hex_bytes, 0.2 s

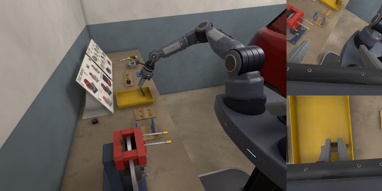R -62 555 953, -49 87 -10, -19 0 98, 13. L 230 140 207, -25 63 74, 83 -24 50, 110. Base. Camera 1400, -4 56 83, 100 7 0

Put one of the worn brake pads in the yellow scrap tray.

8647FB8DF800800800FED7FA8037F8800800800000800800800
